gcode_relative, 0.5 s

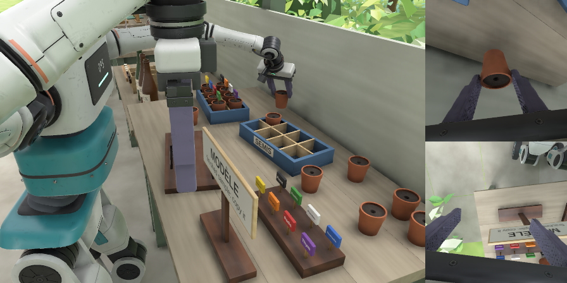R 340 -350 324, 0 0 -100, 0 100 0, 128. L 714 456 99, 34 48 -81, -81 58 0, 57. Base. Camera 353 -748 563, 6 87 -49, 100 -8 -2

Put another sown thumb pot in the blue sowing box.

T2 G91 G1 X-13.6 Y-67.4 Z74.8 A-0.2 B-0.1 C5.0 S46.6
